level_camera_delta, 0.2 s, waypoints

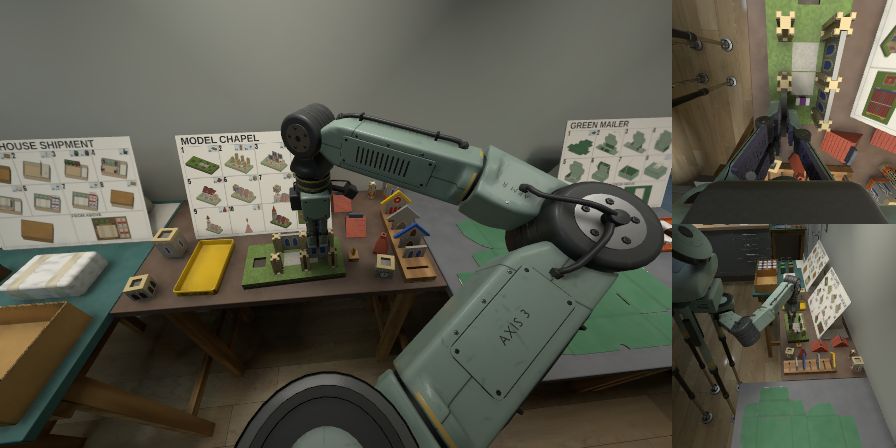R -43 378 359, -1 100 -1, -15 0 99, 6. Base. Head -5 43. Camera 1346, 0 68 73, 100 0 0

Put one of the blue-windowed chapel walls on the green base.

R500533500500501499494 B500500500
